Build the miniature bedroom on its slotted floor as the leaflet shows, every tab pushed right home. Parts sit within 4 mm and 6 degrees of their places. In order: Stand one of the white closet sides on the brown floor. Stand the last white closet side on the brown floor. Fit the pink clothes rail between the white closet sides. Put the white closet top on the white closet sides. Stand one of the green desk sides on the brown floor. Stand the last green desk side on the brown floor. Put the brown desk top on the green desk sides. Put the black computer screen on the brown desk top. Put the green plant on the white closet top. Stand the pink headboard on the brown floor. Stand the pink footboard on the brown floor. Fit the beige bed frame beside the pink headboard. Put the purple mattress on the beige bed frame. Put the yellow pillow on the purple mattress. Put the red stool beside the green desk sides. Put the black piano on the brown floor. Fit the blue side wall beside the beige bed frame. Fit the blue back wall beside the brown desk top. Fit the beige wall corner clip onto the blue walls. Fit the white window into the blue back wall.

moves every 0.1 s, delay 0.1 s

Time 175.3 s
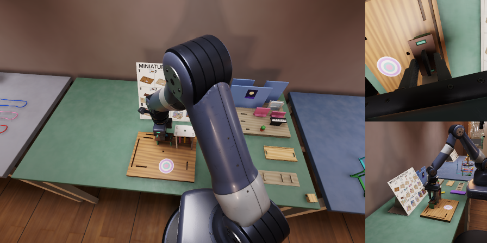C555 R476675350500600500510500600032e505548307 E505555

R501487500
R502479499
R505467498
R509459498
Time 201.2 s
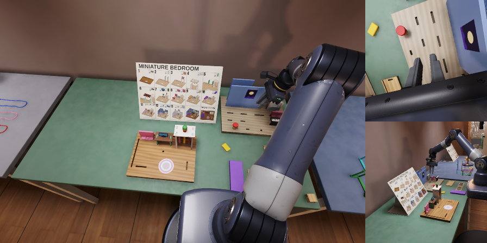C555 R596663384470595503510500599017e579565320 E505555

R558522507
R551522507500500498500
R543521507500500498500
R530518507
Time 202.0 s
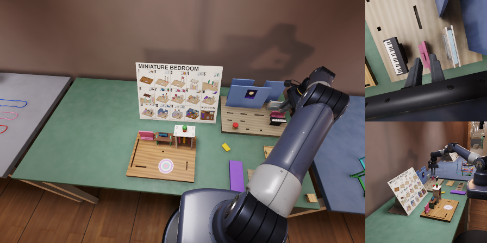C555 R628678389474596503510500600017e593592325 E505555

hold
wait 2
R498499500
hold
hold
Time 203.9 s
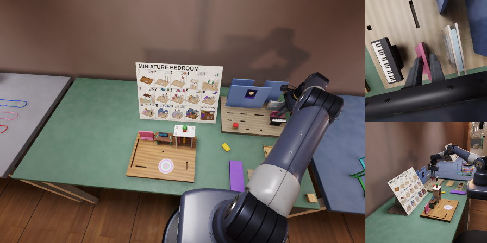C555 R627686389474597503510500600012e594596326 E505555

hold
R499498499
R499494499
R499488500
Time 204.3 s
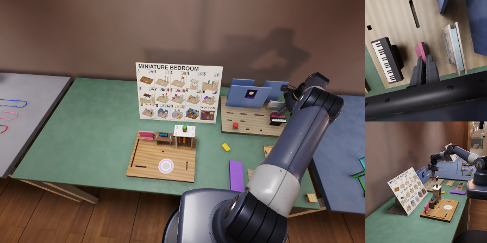C555 R627685389474597503510500599005e594595326 E505555

R499484499
R500483499
R500488499
hold
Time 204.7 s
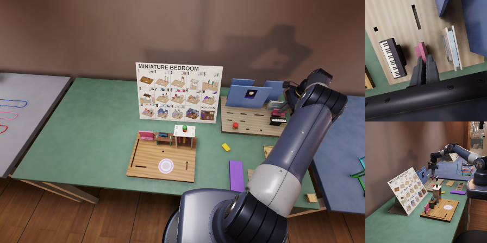C555 R627679389474597503510499600005e593592325 E505555

hold
hold
hold
R499493499
R498486498
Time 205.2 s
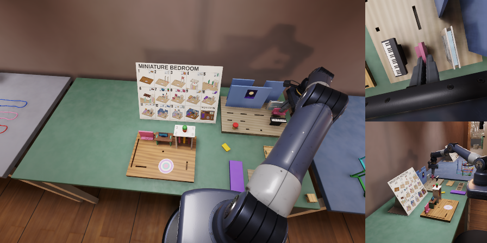C555 R627678389474597503510500600005e593591325 E505555

R494474495500499500500
R488465490500496500500
R479463480500491500500
R470467470500486500500
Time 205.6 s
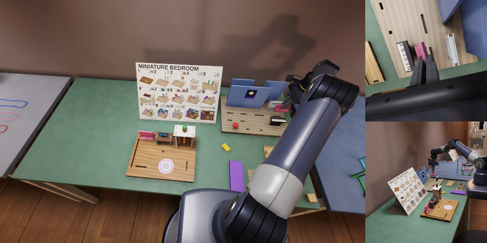C555 R622665385474597501503499600005e589576321 E505555

R462474462499482500500
R457481456499478500500
R455488454499476500500
R454493454499474501500
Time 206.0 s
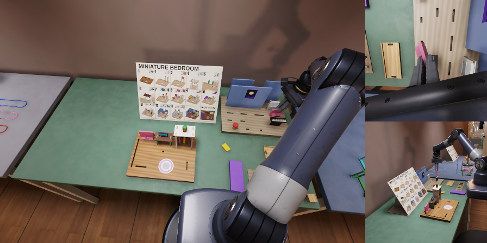C555 R604657367475597493473500596005e578554312 E505555

R452496456499473501500
R452498457500473500500
R451501459500472500500
R449502460499471500500
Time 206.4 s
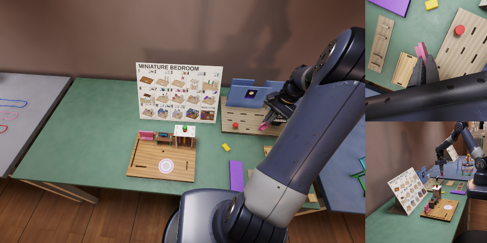C555 R583656349480597484437499577005e565542303 E505555

R449503463499471500500
R448504465500471501500
R449506467500471501500
R448507469500470500500
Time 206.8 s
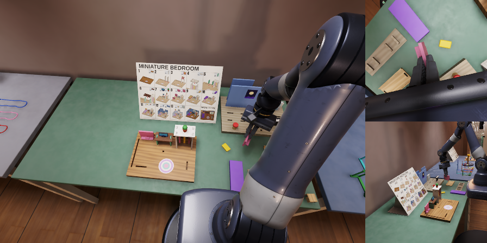C555 R560658334489597477409500542005e552534297 E505555

R447507472500470500500
R446507474499471501500
R445508477499471501500
R445509480500470501500
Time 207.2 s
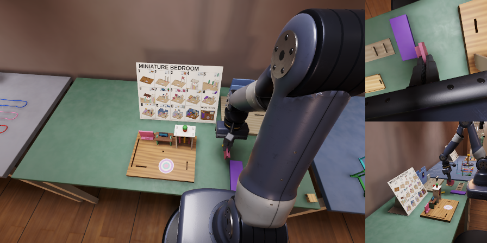C555 R537661323501597474400501498005e538532294 E505555

R444509482500470501500
R443509484500471501500
R442510488500471501500
R441511490500470501500
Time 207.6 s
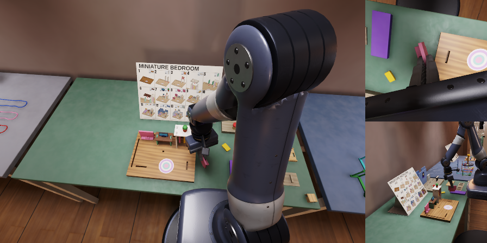C555 R512666316513597477411501454005e521534293 E505555

R440511493500471501500
R440511496499472501500
R439511499499472501500
R439512501500471501500
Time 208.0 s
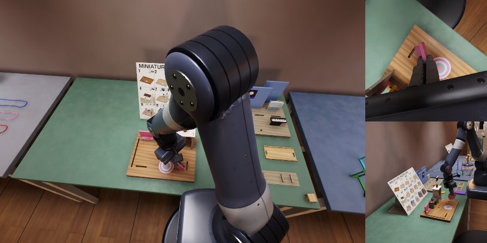C555 R485671313521596484440500420005e503540292 E505555

R439513504500472501500
R440513506500474501500
R447512508500477501500
R455512509500481501500
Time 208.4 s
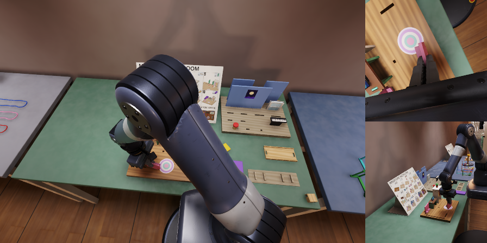C555 R460676315526596493476500403005e487550291 E505555

R468511508500487501500
R481509505500492501500
R492505503
hold
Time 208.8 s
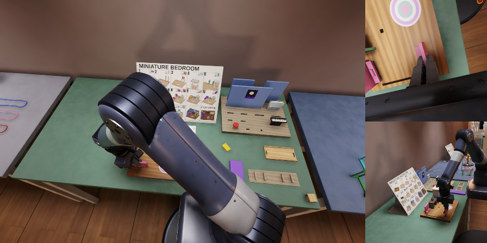C555 R450680317525597497490500401005e480556292 E505555

hold
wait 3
R502500500
R503500500
hold
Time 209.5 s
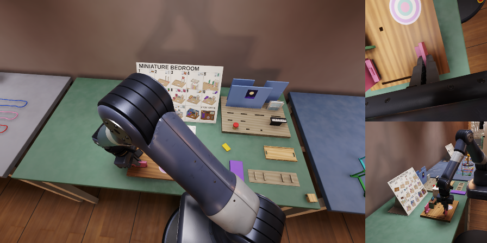C555 R451681318525597497490500401005e480556292 E505555

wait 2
R501500500
R501501501
R501502501
R501503500
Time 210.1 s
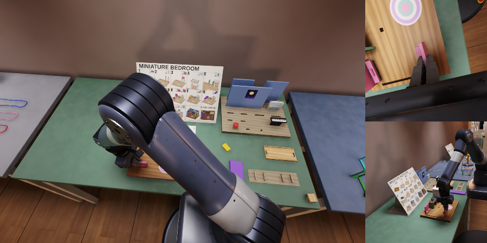C555 R451681318525597497489500401005e480556293 E505555

R501504500
R501505500
R501506500
R501507499
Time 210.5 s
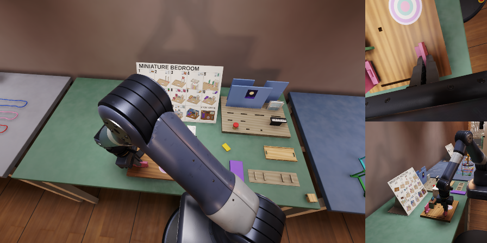C555 R451683318525597497490499401005e479558293 E505555

R501507499
R501505500
R501503500
hold
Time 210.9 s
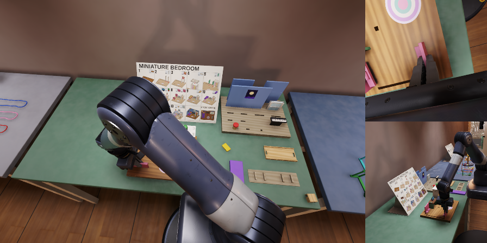C555 R451686318525597497489499401005e478559294 E505555

hold
R501501500500500500540
R501500500500500500540
R501499500501500500540
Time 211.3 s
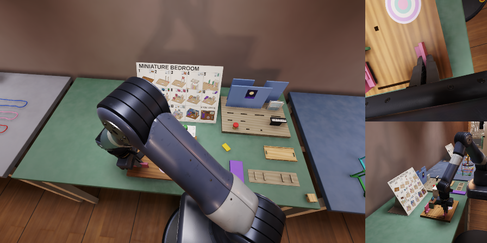C555 R451686318526597497489499401018e478560294 E505555

R501498500501500501540
R500497499500500501540
R501494499500500500540
R501488500500500500539
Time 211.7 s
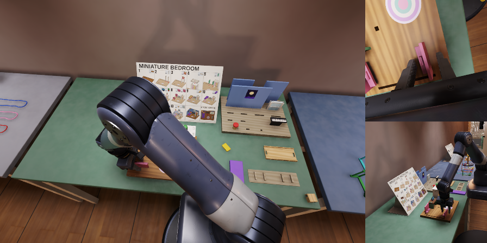C555 R451685318525597497489500401050e479559293 E505555

R502482499
R508479498
R518480496500500501500
R535482495500500503500
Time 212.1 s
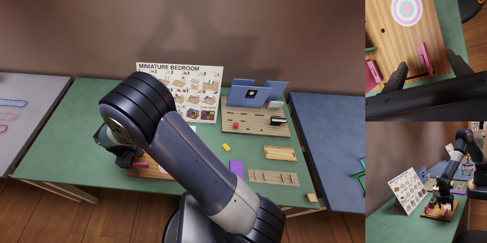C555 R453678317525597497489500401084e484552291 E505555

R550485494500500504500
R559490494501500504500
R562494496501500504500
R564497498500500504500
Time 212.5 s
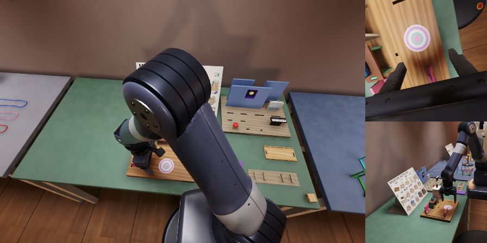C555 R475672315519598498490500401084e500540289 E505555

R563499500500500503500
R563501502500500503500
R563502504500500503500
R564503505501500502500
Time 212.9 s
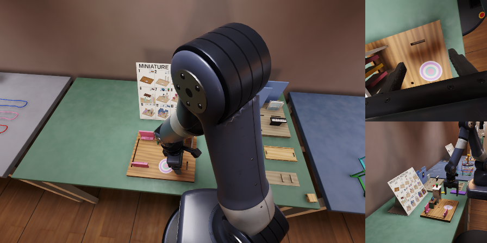C555 R503672316513599498489499401084e516535292 E505555

R563505506501500502500
R562506508501500502500
R562506509501500502500
R562507510500500502500
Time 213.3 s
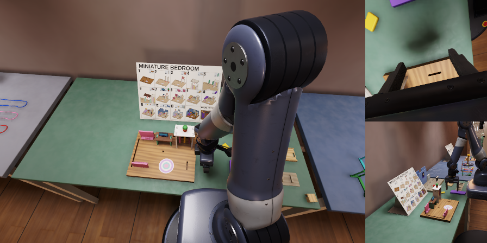C555 R533675319508600499489500401084e533534298 E505555

R563508511500500501500
R563508512500500501500
R562508513
R563509514501500500500
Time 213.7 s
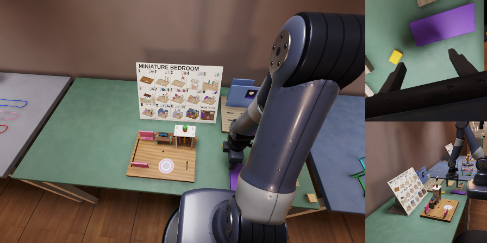C555 R557678323505600499489499401084e552538303 E505555

R563510514501500501500
R562511514500500501500
R562511515
R563512515500500501500
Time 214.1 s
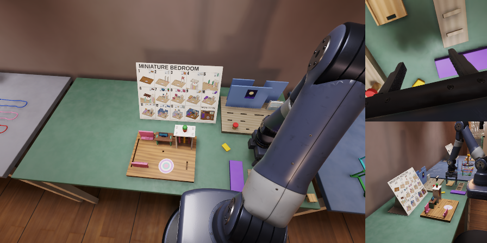C555 R587683330503600500489500401084e570545305 E505555

R562512514
R557512512500500501500
R547511510
R536510507
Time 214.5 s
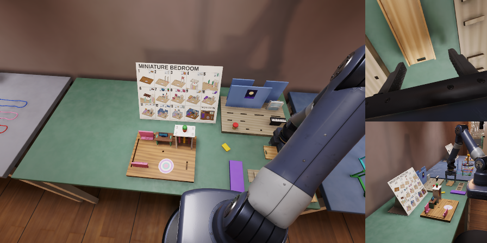C555 R609688334500600500489500401084e585554306 E505555

R523507504501500500500
R512504502
R503501500500500500500
hold
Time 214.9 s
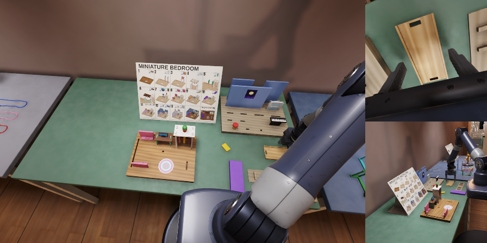C555 R618691336499600500489500401084e589558306 E505555

hold
hold
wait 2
R498499499
hold
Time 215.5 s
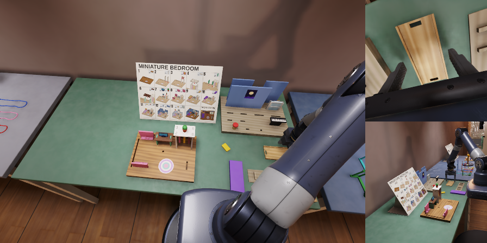C555 R618691335500600500490500401084e589558306 E505555

R499500500
R500500500
hold
R500503499
R500510500
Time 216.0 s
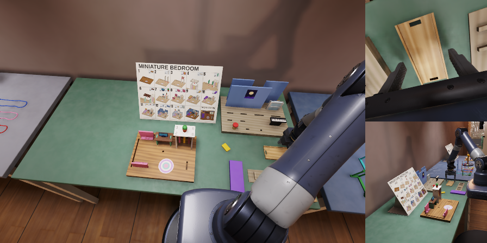C555 R618691336500600500490500401084e589558306 E505555

R500514500
R500513500
R500508500
R500504499
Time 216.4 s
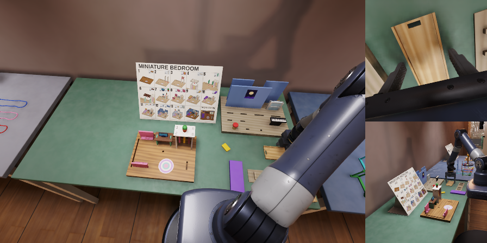C555 R618697336499600500490500401084e591562308 E505555

hold
hold
hold
R499499500500500500460
R499499500500500500460
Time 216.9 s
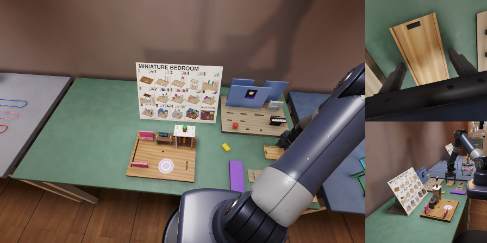C555 R618697336500600500490500401084e591562309 E505555

R500499500500500500460
R500499499500500500460
R500500499500500500490
R500500499500500500490
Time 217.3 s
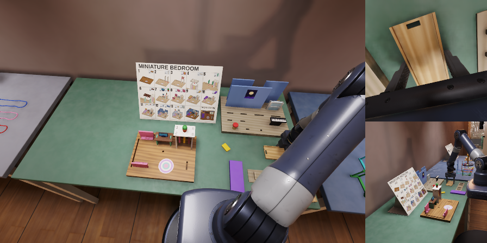C555 R618697336499600500490500401067e591562309 E505555

R500495500500500500490
R500486500
R499478499
R499472499
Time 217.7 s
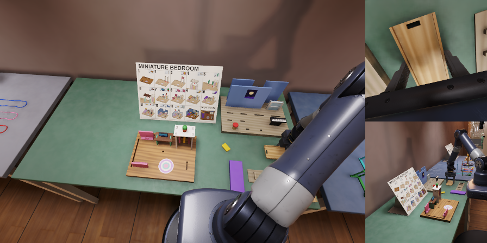C555 R618692336500600500490500401067e589558307 E505555

R499476499
R499489499
hold
hold
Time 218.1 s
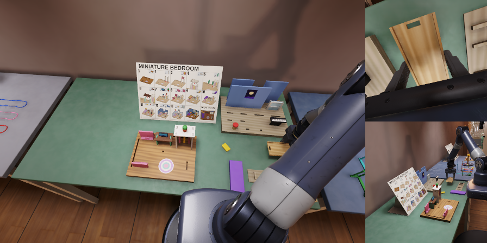C555 R618686336499600500490500401067e587554304 E505555

hold
R492492499500502500500
R482483498500504500500
R468475496501507499500
R456470493500510500500
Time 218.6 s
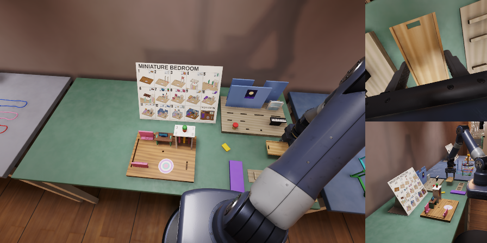C555 R612681335500600500485500401067e580548302 E505555

R449467491500512500500
R447467490500514501500
R446469489500514501500
R445471489500514501500
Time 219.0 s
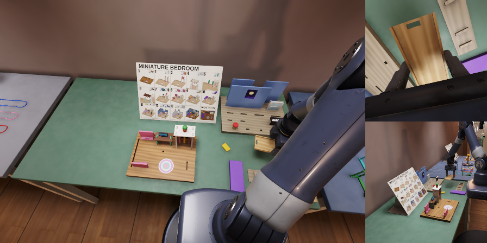C555 R590667332500600500466500406067e562535292 E505555

R444473490500515501500
R443474490500516501500
R443476490500516501500
R442478491499516501500
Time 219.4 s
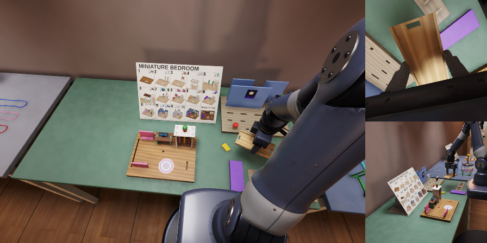C555 R563654327501600501443501418067e547527279 E505555

R441480492499516501500
R441482493500516501500
R440485494500517501500
R439487495500518501500
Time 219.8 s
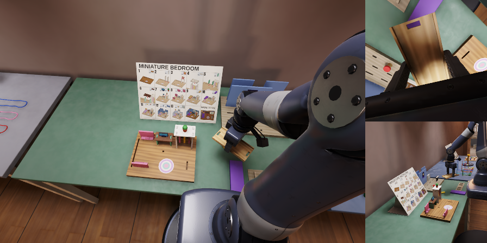C555 R540647324501600500427501432067e539524267 E505555

R438489497500518502500
R438492498500518502500
R437495499500518501500
R437499501500518501500
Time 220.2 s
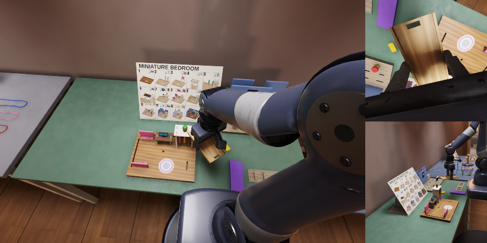C555 R513643323501600500411501454067e534525267 E505555

R437503503500518502500
R437506505499518502500
R438511508500517501500
R440517510500517501500
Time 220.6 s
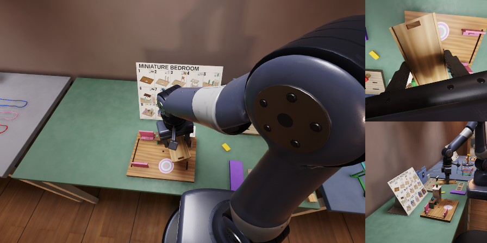C555 R485645324500600500402500479067e521528277 E505555

R442523513500516501500
R447529516500514501500
R455536518500512501500
R463540519500510501500
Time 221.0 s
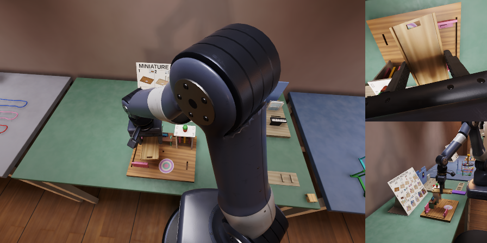C555 R461656330501600500400501502067e503539290 E505555

R476539517501506501500
R487534512501503501500
R495525507
R499515503
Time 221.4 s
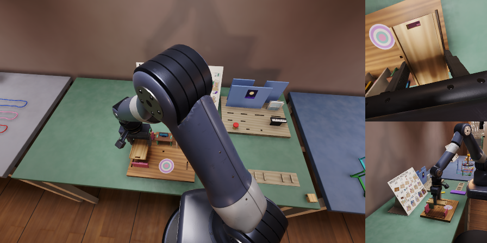C555 R452672336500600500401500510067e493549298 E505555

R501507501
hold
hold
hold
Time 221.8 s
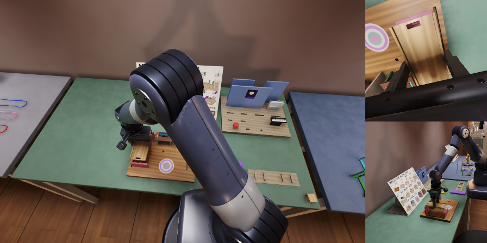C555 R452675337500600500401500510067e492550299 E505555

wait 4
R502505499
R502511499
R502513500
R501510501
R501508501
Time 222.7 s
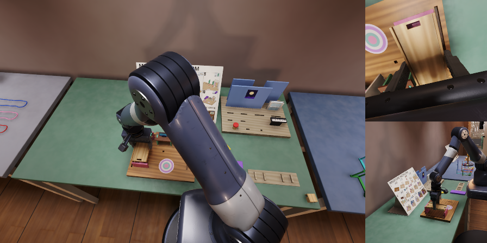C555 R453679337500600500401500510067e491553301 E505555

R501506501
R501507500
R501507499
R500504499
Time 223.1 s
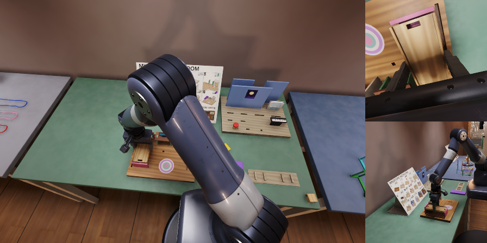C555 R453683337500600500401500510067e489555303 E505555

hold
hold
R501499500
R501500500
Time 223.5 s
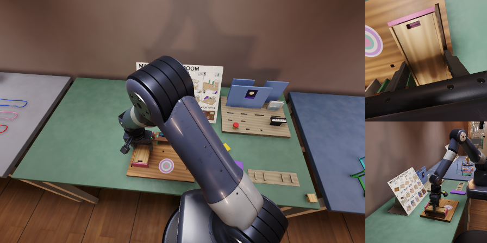C555 R453684337500600500401500510067e489555303 E505555

R501504499
R501507499
R501507499
R501505499
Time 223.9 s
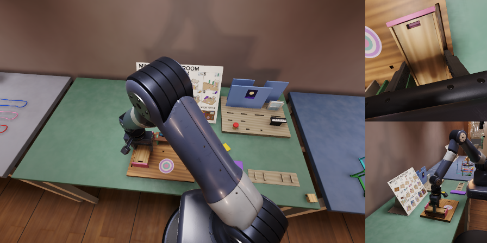C555 R453686337500600500401500510067e488557304 E505555

R501504499
R500503499
R500503500
R501503500
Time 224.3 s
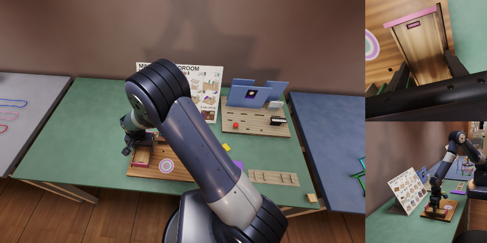C555 R452688337500600500401500510067e487558304 E505555

hold
R501501499
hold
hold
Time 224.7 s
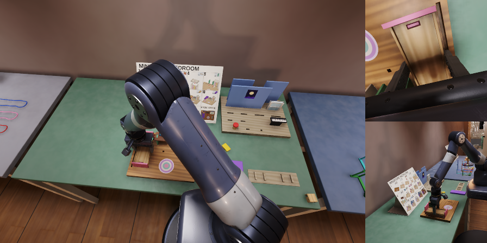C555 R452689337500600500401500510067e487559305 E505555

hold
R501500499500500500510
R501500499500500500509
R501499499
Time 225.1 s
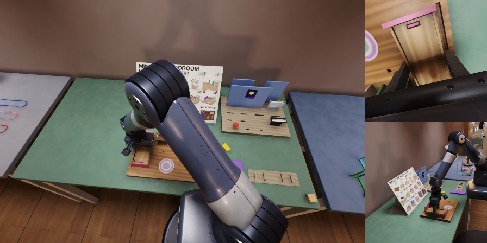C555 R452689337500600500401500510074e487559305 E505555

hold
R501497500
R501494500
R501488500
